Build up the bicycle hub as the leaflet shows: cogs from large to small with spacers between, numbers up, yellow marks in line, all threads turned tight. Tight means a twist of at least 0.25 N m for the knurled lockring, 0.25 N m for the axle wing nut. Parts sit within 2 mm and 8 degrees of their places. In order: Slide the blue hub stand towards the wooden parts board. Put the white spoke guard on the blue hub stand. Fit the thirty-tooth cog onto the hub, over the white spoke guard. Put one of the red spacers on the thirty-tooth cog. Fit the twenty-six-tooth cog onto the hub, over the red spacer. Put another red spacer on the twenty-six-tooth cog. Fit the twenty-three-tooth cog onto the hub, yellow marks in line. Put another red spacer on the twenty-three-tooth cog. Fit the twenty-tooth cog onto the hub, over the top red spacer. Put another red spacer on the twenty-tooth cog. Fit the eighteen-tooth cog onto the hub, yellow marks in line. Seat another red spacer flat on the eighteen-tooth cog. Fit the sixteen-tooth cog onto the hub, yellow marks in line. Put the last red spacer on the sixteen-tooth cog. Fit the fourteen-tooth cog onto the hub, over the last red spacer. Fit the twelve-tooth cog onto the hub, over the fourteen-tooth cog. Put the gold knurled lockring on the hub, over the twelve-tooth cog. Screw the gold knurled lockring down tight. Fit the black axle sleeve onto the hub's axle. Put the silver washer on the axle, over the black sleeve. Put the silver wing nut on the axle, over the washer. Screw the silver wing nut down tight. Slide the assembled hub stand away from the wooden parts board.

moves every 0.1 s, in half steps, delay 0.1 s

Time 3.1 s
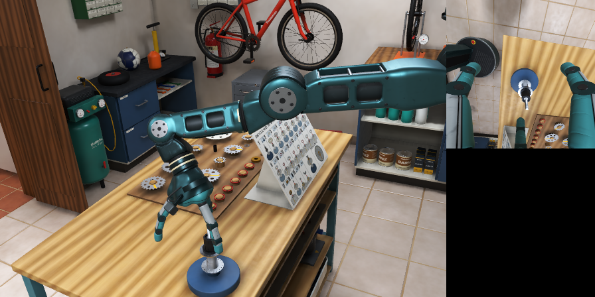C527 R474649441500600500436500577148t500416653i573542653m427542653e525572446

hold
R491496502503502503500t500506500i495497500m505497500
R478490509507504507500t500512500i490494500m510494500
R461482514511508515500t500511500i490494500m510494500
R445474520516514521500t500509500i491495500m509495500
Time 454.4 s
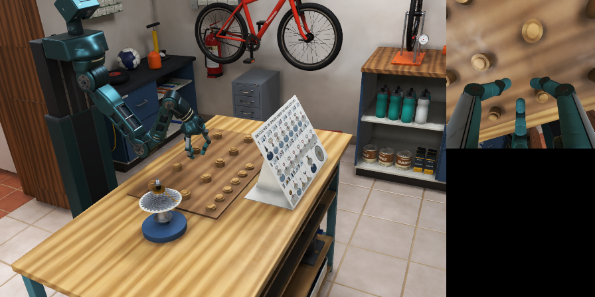C527 R459693625500600500401500488039t500472652i524514653m476514653e405688640

B500500485
B500500485
B500500484
B500500483
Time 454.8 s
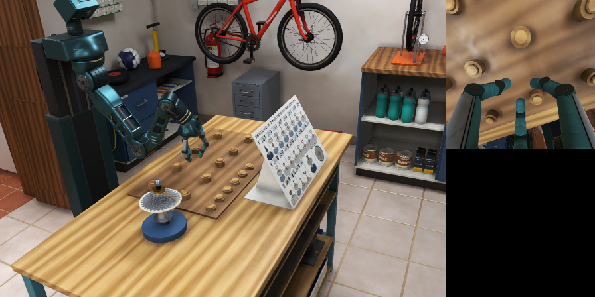C527 R456693620500600500400500493039t500472652i524514653m476514653e403688637

B500500482
B500500482
B500500483
B500500483
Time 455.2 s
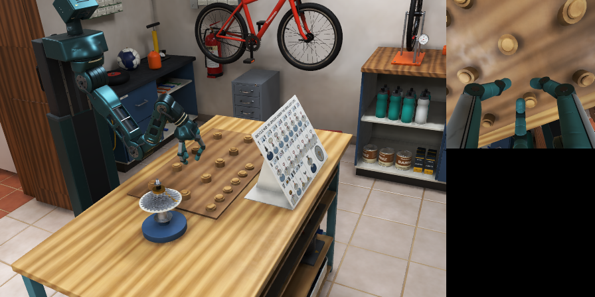C527 R453693614500600500400500498039t500472652i524514653m476514653e401688634

B500500484
B500500484
B500500485
B500500486
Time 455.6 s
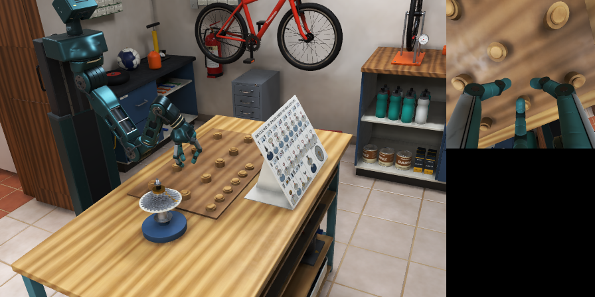C527 R450693608500600500400500503039t500472652i524514653m476514653e399688631

B500500488
B500500489
B500500491
B500500493
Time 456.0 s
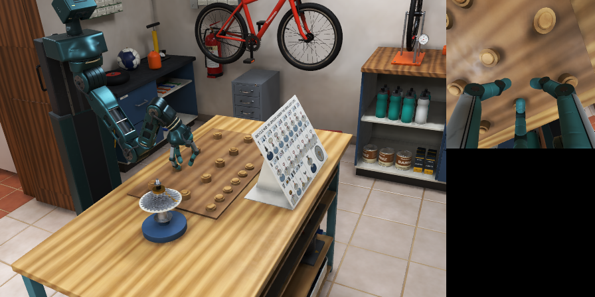C527 R448693605500600500400500506039t500472652i524514653m476514653e398688629

B500500494
B500500496
hold
hold
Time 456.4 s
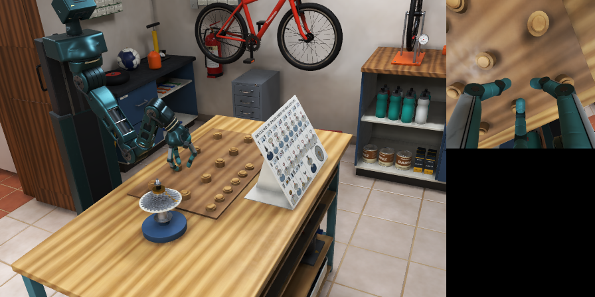C527 R446693602500600500400500508039t500472652i524514653m476514653e397688628

B500500499
hold
B500500498
B500500498
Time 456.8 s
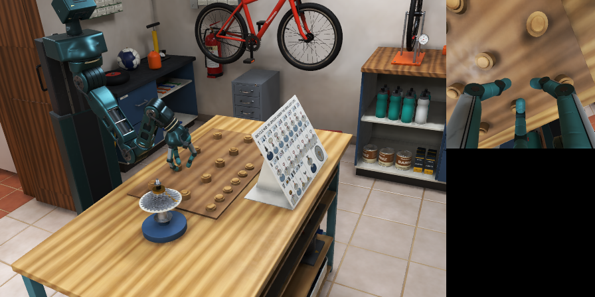C527 R446693602500600500400500509039t500472652i524514653m476514653e397688628

B500500497
B500500496
B500500495
B500500495
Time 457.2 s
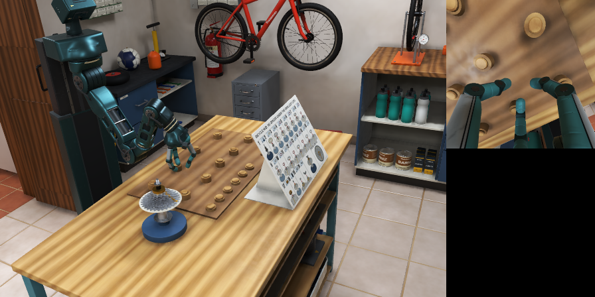C527 R445693601500600500400500510039t500472652i524514653m476514653e396688627

B500500495
B500500494
B500500494
B500500493
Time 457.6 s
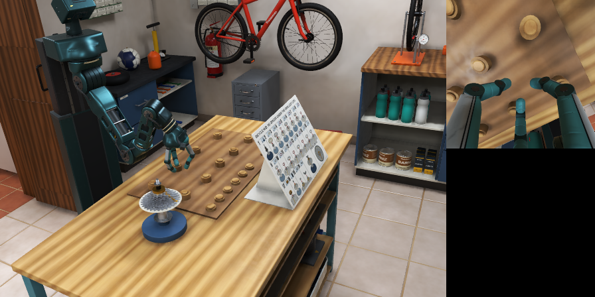C527 R444693599500600500401500511039t500472652i524514653m476514653e395688626

B500500493
B500500492
B500500492
B500500492
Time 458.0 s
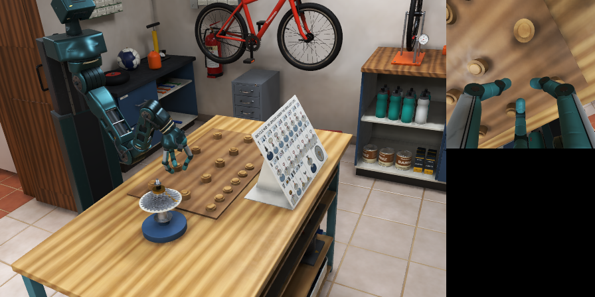C527 R442693597500600500401500514039t500472652i524514653m476514653e394688625

B500500492
B500500492
B500500491
B500500491
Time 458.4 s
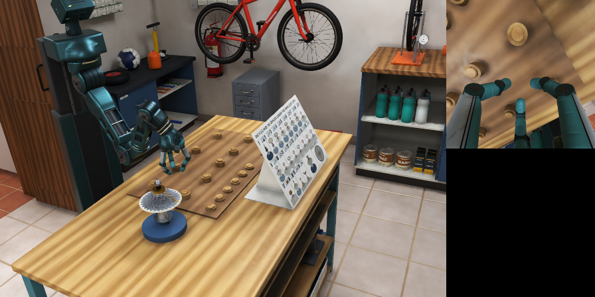C527 R441693595500600500401500516039t500472652i524514653m476514653e393688624

B500500491
B500500491
B500500491
B500500491
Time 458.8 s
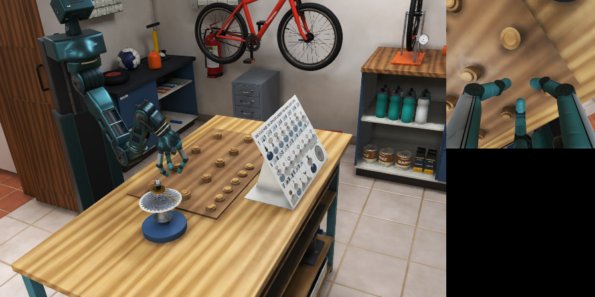C527 R438693592500600500402500519039t500472652i524514653m476514653e392688623

B500500491
B500500491
B500500491
B500500492
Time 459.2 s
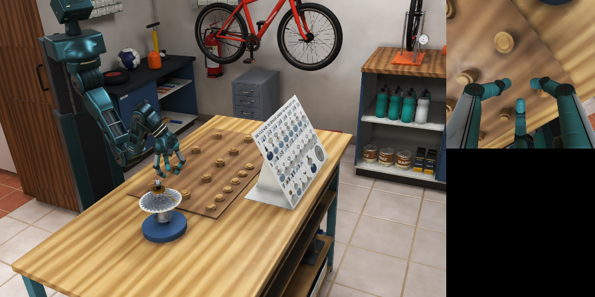C527 R436693589500600500402500521039t500472652i524514653m476514653e390688621

B500500492
B500500492
B500500492
B500500493
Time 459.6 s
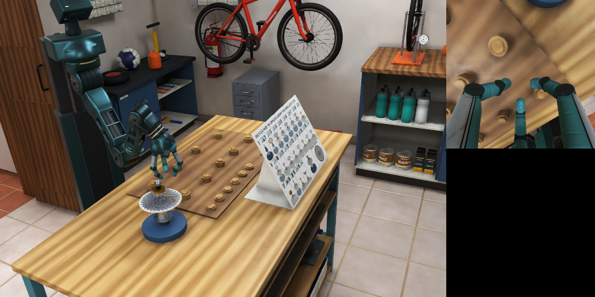C527 R434693587500600500403500524039t500472652i524514653m476514653e389688620

B500500493
B500500493
B500500494
B500500495
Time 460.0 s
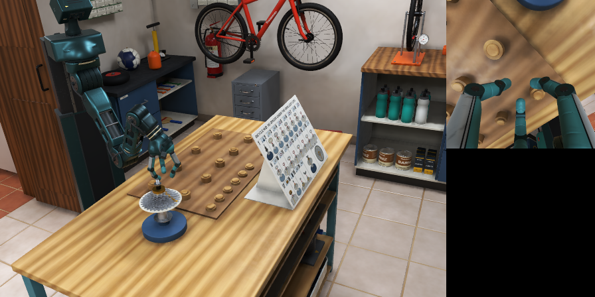C527 R432693585500600500403500526039t500472652i524514653m476514653e388688619

B500500495
B500500495
B500500496
B500500496
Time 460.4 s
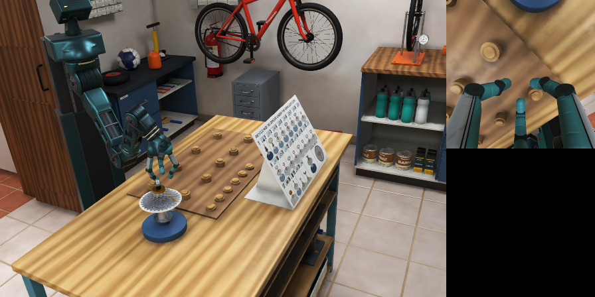C527 R431693584500600500404500527039t500472652i524514653m476514653e387688618

hold
B500500498
B500500498
hold
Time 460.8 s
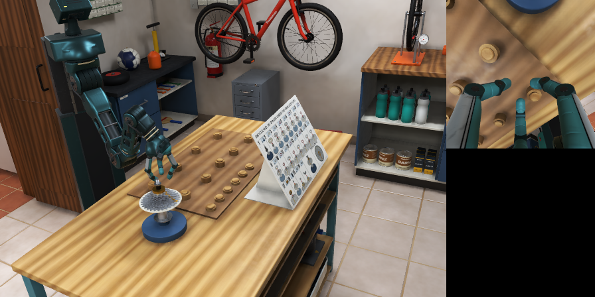C527 R430693583500600500404500528039t500472652i524514653m476514653e387688618

hold
B500500494
B500500480
R498500499 B500500462
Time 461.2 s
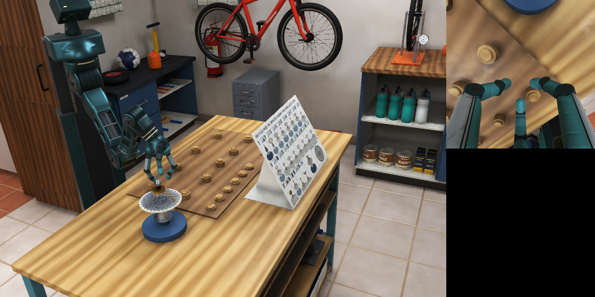C527 R429693582500600500404500529039t500472652i524514653m476514653e386688618

R497500498 B500500447
B500500438
R498500499 B500500434
B500500437
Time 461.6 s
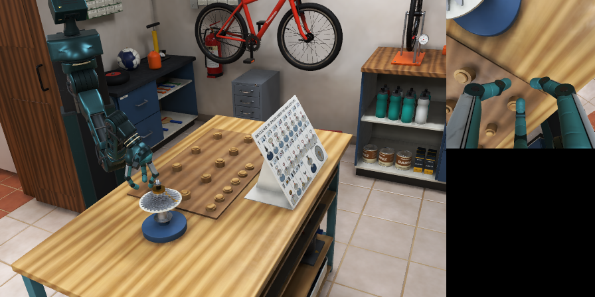C527 R413693569500600500410500544039t500472652i524514653m476514653e378688612

R500500500 B500500445
B500500458
B500500475
R502500501
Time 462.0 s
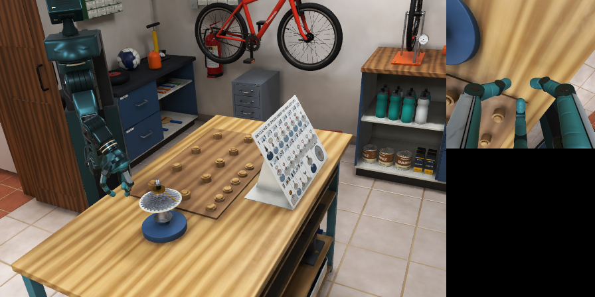C527 R396693559500600500418500557039t500472652i524514653m476514653e367688607

R504500501 B500500499
B500500499
B500500497
B500500495
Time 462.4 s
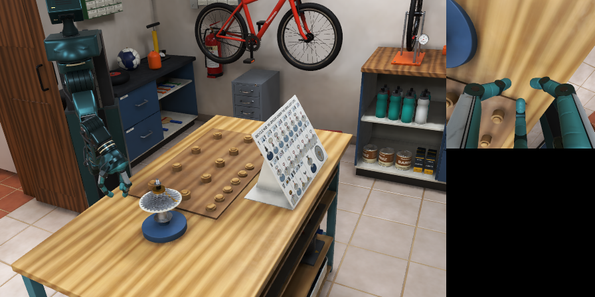C527 R395693559500600500419500558039t500472652i524514653m476514653e366688606

B500500492
B500500491
B500500490
B500500489
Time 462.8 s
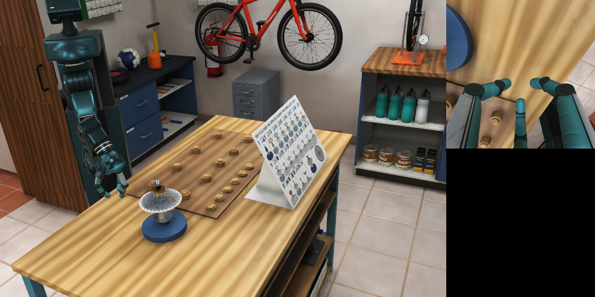C527 R393693558500600500420500560039t500472652i524514653m476514653e364688606

B500500487
B500500486
B500500485
B500500485
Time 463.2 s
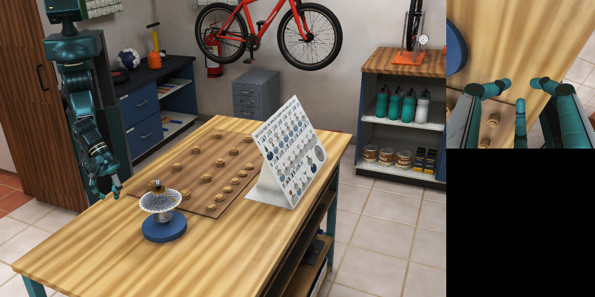C527 R388693556500600500422500563039t500472652i524514653m476514653e362688605

B500500484
B500500483
B500500483
B500500483
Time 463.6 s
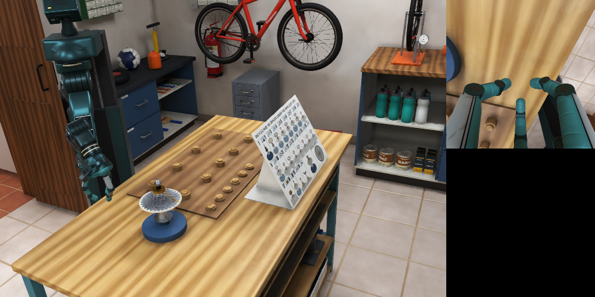C527 R382693554500600500426500567039t500472652i524514653m476514653e358688604

B500500482
B500500482
B500500482
B500500483
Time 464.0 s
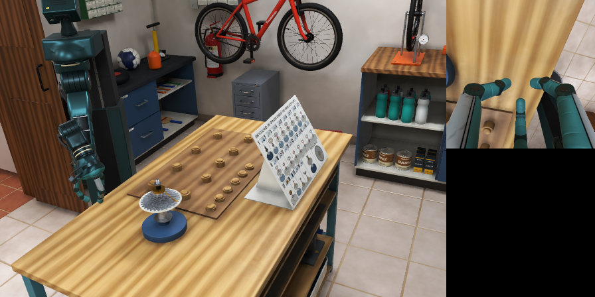C527 R376693552500600500429500571039t500472652i524514653m476514653e355688603

B500500483
B500500483
B500500484
B500500485
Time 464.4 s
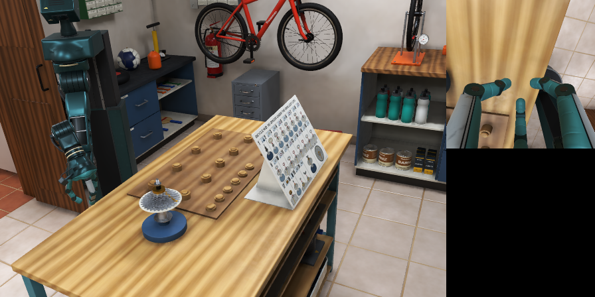C527 R369693550500600500433500574039t500472652i524514653m476514653e351688603

B500500486
B500500486
B500500487
B500500488
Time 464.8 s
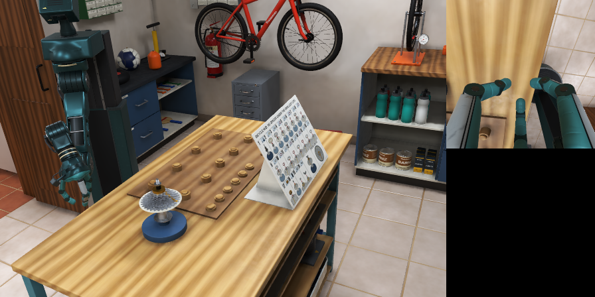C527 R364693549500600500436500577039t500472652i524514653m476514653e348688603

B500500490
B500500491
B500500493
B500500494
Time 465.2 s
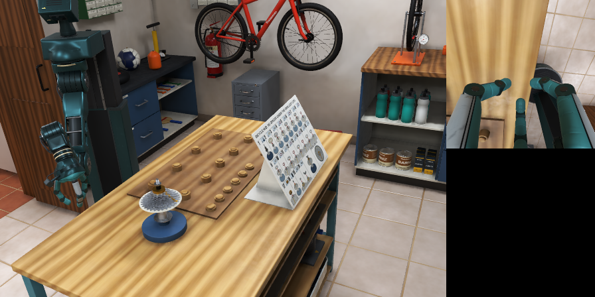C527 R361693549500600500438500579039t500472652i524514653m476514653e346688602

B500500496
B500500497
hold
hold
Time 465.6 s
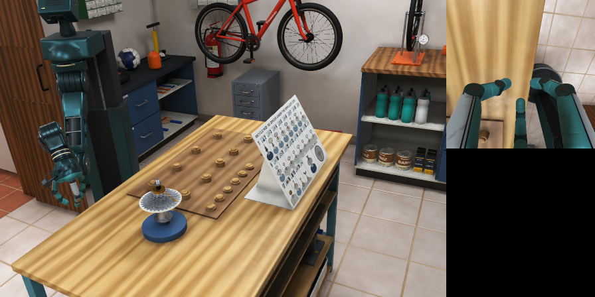C527 R359693548500600500439500580039t500472652i524514653m476514653e345688602

hold
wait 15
B499500499
B494500492
B485500481
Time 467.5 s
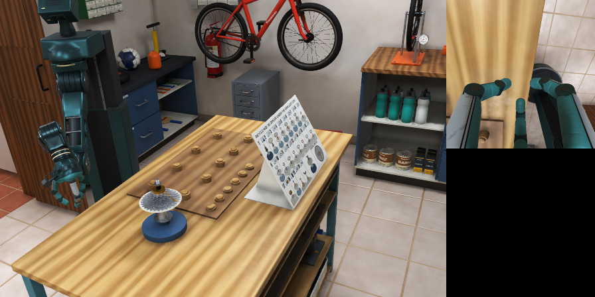C527 R359693548500600500440500580039t500472652i524514653m476514653e345688602

B475501469
R498496506 B467501457
B459502448
B452503440
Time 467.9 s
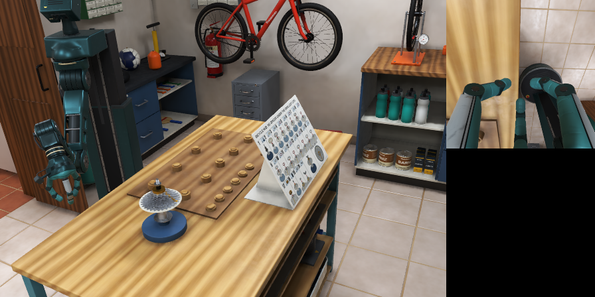C527 R349693557500600500447500585039t500472652i524514653m476514653e340688612

B446503433
R500498502 B442504428
R501498504 B440504424
B438504423
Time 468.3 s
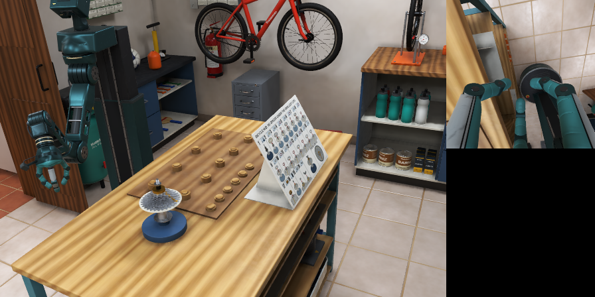C527 R330693580500600500464500593039t500472652i524514653m476514653e332688636

B438505423
B440504425
B443504430
B448504435
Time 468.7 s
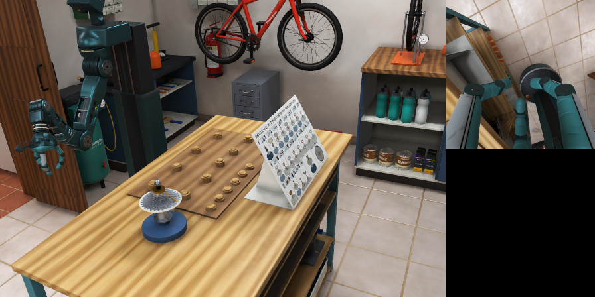C527 R314693612500600500487500599039t500472652i524514653m476514653e329688665

B454503442
B461502453
B469502463
R499502496 B478501473
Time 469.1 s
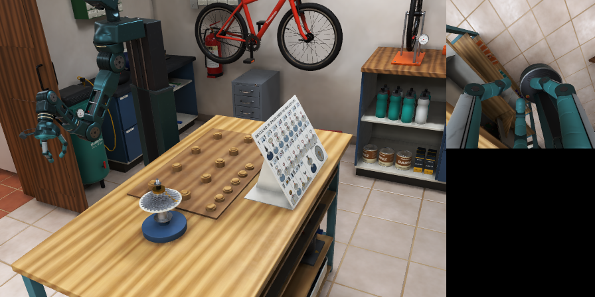C527 R308693638500600500505500600039t500472652i524514653m476514653e332688688

R499502496 B487501486
R501502494
B500501502
B501501507
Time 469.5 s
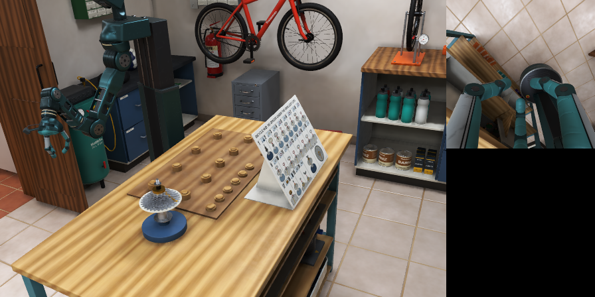C527 R308693646500600500510500600039t500472652i524514653m476514653e334688694

B501501511
B500501513
B500501513
B500501512
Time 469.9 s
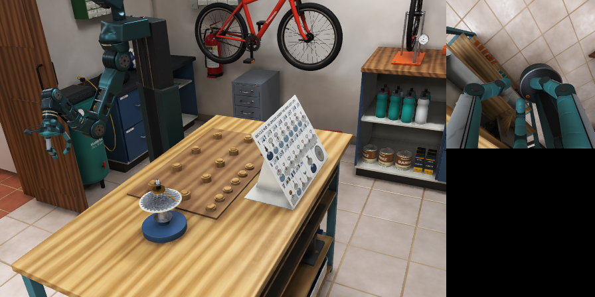C527 R310693643500600500507500600039t500472652i524514653m476514653e335688693

B500501509
hold
hold
hold
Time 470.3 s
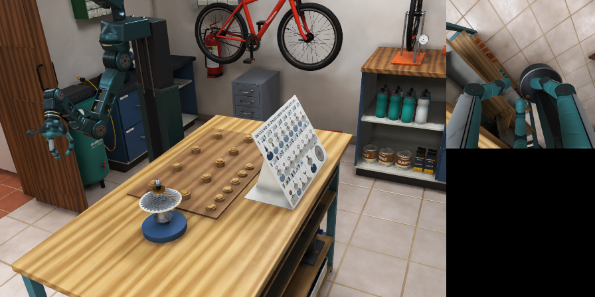C527 R313693641500600500504500600039t500472652i524514653m476514653e337688692

B500500500
hold
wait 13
B501500496
B505500484
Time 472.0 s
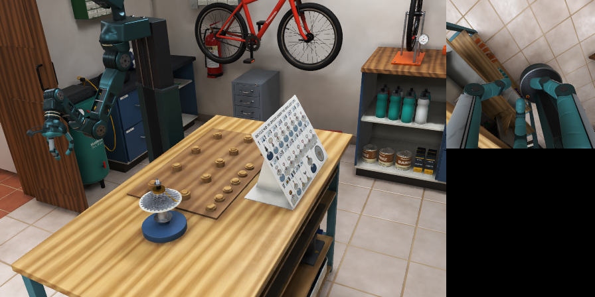C527 R313693641500600500504500600039t500472652i524514653m476514653e337688692

B511500466
R496502501 B515499449
B518499438
R496500501 B519499437
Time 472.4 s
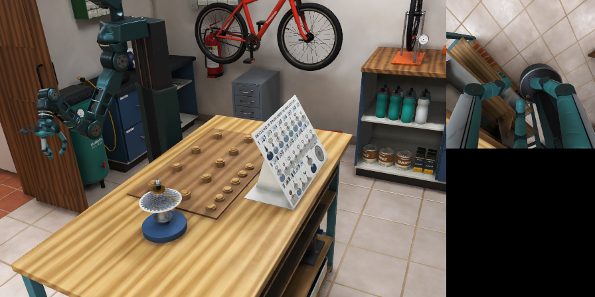C527 R302693644499600500513500599039t500472652i524514653m476514653e330688693

B517499443
B513499455
B507499474
B502500493
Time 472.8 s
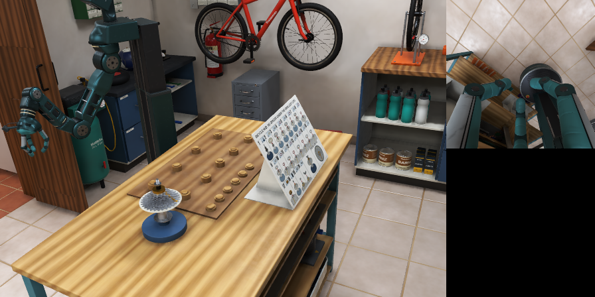C527 R280693654500600500529500596039t500472652i524514653m476514653e316688697

R506498499 B500500506
B500500513
B501500517
R498502499 B501500522
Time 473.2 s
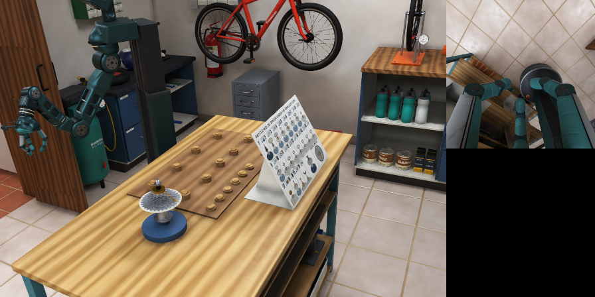C527 R280693654500600500529500596039t500472652i524514653m476514653e315688697

R500502497 B501500526
R501500498 B501500531
B501500535
B501500540
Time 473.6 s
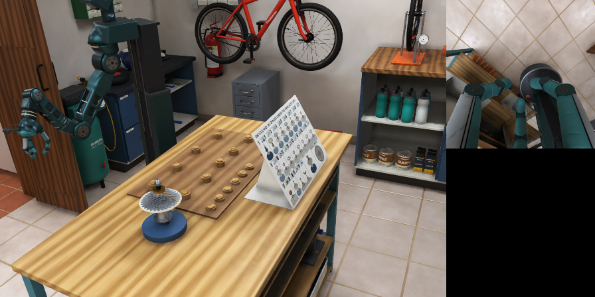C527 R287693647500600500521500598039t500472652i524514653m476514653e318688693

B502500544
B502500549
R502500499 B502500553
B502500557
